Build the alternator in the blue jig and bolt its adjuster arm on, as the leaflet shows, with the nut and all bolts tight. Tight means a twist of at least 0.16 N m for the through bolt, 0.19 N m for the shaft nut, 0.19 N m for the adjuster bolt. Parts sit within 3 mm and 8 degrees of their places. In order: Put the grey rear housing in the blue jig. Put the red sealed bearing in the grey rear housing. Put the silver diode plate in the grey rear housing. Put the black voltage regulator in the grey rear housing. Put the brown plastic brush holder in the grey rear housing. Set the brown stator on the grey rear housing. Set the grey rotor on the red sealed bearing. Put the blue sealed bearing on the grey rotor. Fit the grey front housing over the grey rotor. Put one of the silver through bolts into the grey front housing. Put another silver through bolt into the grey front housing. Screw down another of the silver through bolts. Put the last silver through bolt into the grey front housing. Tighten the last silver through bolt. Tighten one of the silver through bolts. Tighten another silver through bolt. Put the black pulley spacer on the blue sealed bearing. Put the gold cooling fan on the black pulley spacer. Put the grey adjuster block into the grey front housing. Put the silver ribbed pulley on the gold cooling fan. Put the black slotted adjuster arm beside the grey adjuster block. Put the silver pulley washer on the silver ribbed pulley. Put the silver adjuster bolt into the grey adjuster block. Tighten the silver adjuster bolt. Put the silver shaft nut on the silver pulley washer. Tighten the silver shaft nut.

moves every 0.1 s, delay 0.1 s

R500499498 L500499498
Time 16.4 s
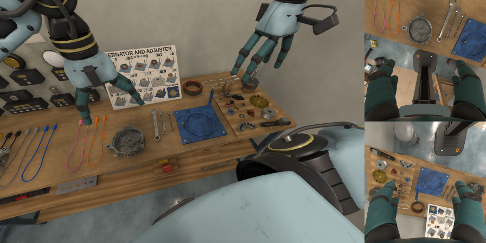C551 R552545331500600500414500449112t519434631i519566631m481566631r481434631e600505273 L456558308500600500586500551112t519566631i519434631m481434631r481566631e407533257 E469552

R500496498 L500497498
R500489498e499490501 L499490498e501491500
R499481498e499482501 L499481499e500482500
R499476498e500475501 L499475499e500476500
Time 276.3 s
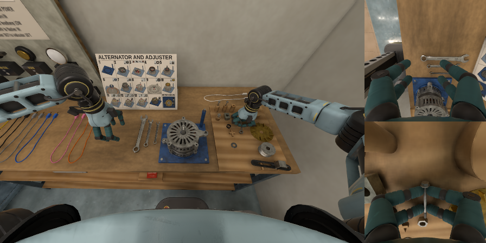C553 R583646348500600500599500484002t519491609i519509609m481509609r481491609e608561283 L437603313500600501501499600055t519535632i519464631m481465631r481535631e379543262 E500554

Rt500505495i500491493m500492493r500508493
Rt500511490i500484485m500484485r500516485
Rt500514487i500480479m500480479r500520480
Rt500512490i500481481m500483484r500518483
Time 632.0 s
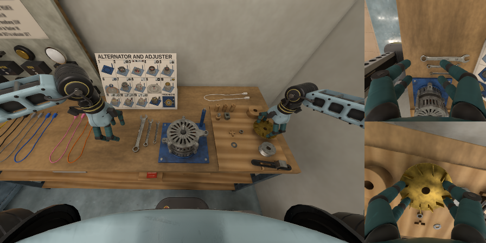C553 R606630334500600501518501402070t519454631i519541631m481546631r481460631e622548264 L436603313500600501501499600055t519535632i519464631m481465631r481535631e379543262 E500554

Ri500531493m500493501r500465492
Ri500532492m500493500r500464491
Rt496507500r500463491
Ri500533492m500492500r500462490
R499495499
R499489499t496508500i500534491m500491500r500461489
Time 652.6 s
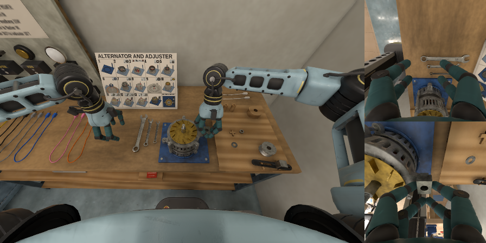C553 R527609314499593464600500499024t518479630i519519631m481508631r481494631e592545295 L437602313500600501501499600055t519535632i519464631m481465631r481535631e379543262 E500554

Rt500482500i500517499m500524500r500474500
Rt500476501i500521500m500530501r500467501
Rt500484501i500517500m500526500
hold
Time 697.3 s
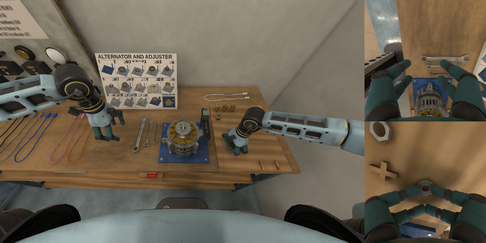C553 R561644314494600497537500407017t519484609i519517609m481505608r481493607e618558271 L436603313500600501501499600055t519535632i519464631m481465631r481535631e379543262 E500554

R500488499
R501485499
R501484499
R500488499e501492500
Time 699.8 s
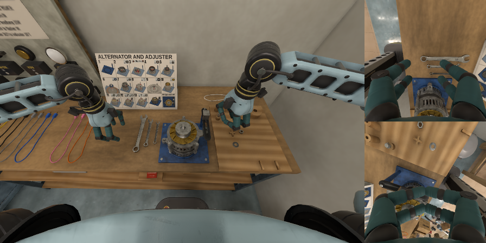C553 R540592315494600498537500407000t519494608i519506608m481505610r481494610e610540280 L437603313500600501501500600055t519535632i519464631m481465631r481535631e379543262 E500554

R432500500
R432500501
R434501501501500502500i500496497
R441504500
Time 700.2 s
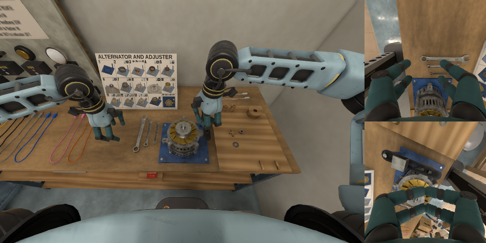C553 R517592316494600497537500407000t519494608i519506608m481505610r481494610e593537293 L437603313500600501501499600055t519535632i519464631m481465631r481535631e379543262 E500554

R451509500
R466517499
R481524499
R492525499
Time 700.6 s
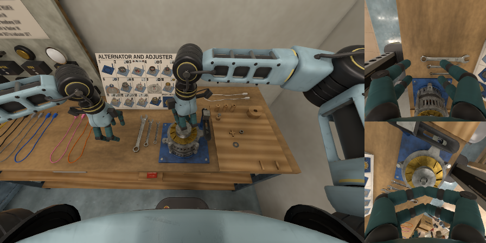C553 R500595316494600498537500407000t519494608i519506608m481505610r481494610e578537300 L437603313500600501501499600055t519535632i519464631m481465631r481535631e379543262 E500554

R498520499
R500512499
hold
hold
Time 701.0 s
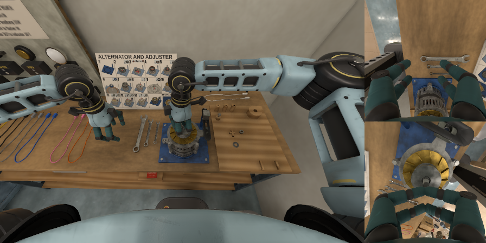C554 R498602316493600498537501407000t519494608i519506608m481505610r481494610e576541301 L437603313500600501501499600055t519535632i519464631m481465631r481535631e379543262 E500554

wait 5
R502500499
hold
hold
hold
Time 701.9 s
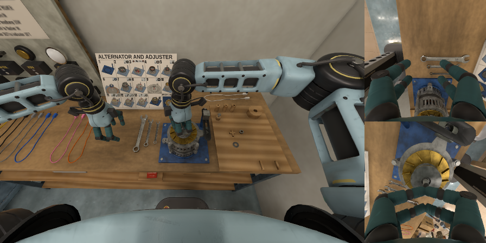C553 R498603316493600498537501407000t519494608i519506608m481505610r481494610e576541301 L437603313500600501501499600055t519535632i519464631m481465631r481535631e379543262 E500554

R501499499
hold
R501498499
R501493499t500497500i500502499m500499498r500501497
R503487499t500488502i500512501m500511500r500489500
R510480499t500481502i500519502m500519500r500481500
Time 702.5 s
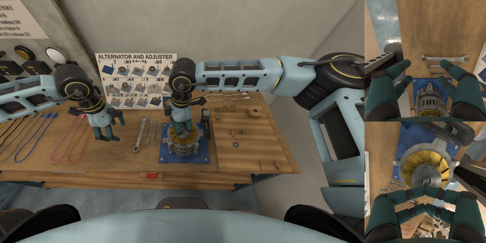C553 R498601316492600498537501407000t519493608i519507608m481506610r481494610e577541301 L437603313500600501501499600055t519535632i519464631m481465631r481535631e379543262 E500554

R521477498i500518502m500519501r500482501
R540482498t500490500
R557489498r500494500
R572496497i500502500e559500471
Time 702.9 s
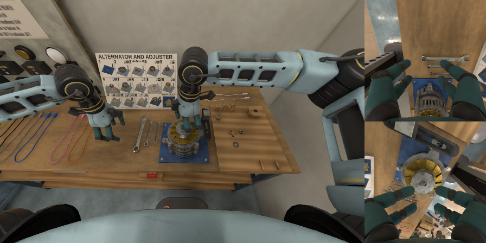C553 R506595316492600499537502407034t519475610i519525610m481524610r481476610e583538299 L437603313500600501501499600055t519535632i519464631m481465631r481535631e379543262 E500554

R581499497499500499500
R584500497
R585500497
R584500496
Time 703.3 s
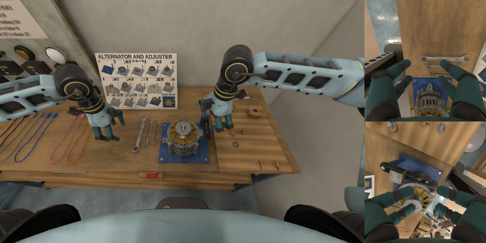C553 R531594316492600499537502407035t519474610i519526610m481526610r481474610e603539287 L436603313500600501501499600055t519535632i519464631m481465631r481535631e379543262 E500554

R581502496
R570507496
R555514497
R535525498499500498500
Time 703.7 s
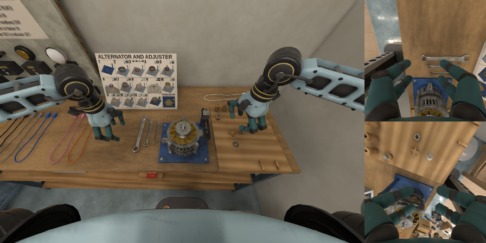C553 R556595315492600498537501407035t519474610i519526610m481526610r481474610e619543270 L436603313500600501501499600055t519535632i519464631m481465631r481535631e378543262 E500554

R519535499
R508542499e501507498
R502546499
R500548499
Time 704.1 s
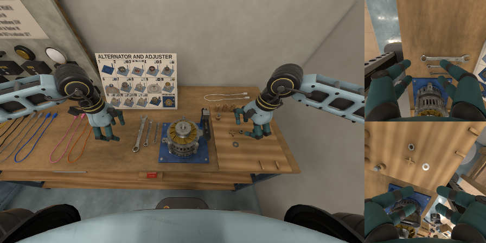C553 R563608315493600497537500407035t519474610i519526610m481526610r481474610e622547264 L436602313500600501501499600055t519535632i519464631m481465631r481535631e379543262 E500554

R500548498
R500549498
R501548498
R500546499
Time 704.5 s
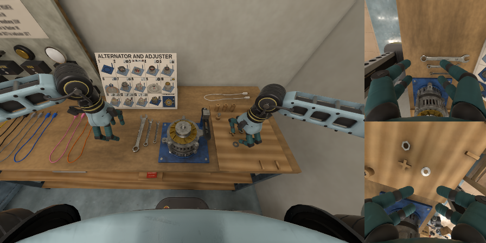C553 R563623315494600497537499407035t519474610i519526610m481526610r481474610e621550266 L436602313500600501501499600055t519535632i519464631m481465631r481535631e379543262 E500554

R500542499
R500533499
R500523498
R500512498
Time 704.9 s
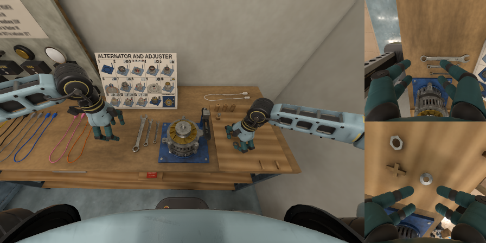C553 R563636315494600497537499407035t519474610i519526610m481526610r481474610e620554268 L436602313500600501501499600055t519535632i519464631m481465631r481535631e379543262 E500554

hold
R500501499
hold
hold
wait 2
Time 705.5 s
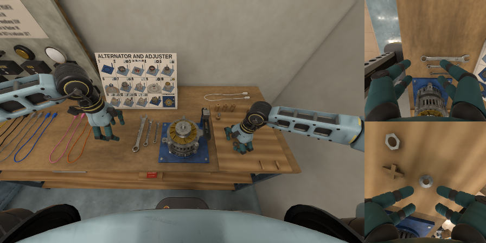C553 R563638315493600497537500407035t519474610i519526610m481526610r481474610e619555269 L436602313500600501501499600055t519535632i519464631m481465631r481535631e379543262 E500554

R499500499
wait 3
R500503499501500499500
R501506499501500498500
R502510498502500497500
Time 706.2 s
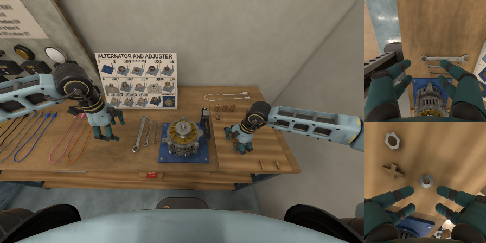C553 R563638315494600498537500407035t519474610i519526610m481526610r481474610e619555269 L437602313500600501501499600055t519535632i519464631m481465631r481535631e379543262 E500554

R502513498502500496500
R502513498
R501511499
R500508499
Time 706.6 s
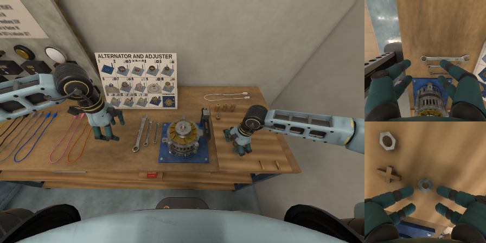C553 R563642315497600499537500407035t519474610i519526610m481526610r481474610e618556270 L436602313500600501501499600055t519535632i519464631m481465631r481535631e379543262 E500554

R500506499
hold
hold
hold
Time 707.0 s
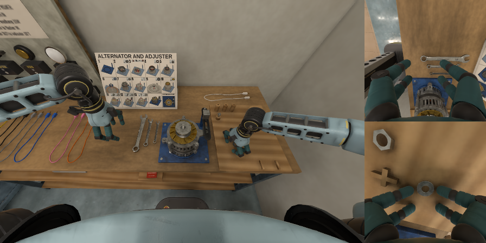C553 R563645315498600499537500407035t519474610i519526610m481526610r481474610e618557271 L437602313500600501501499600055t519535632i519464631m481465631r481535631e379543262 E500554

Rt500504499i500496499m500497499r500503499
hold
Rm500497499r500503499
R500500499t500505499i500495499m500497499r500505499
Rt500505500i500495500m500494500r500505500
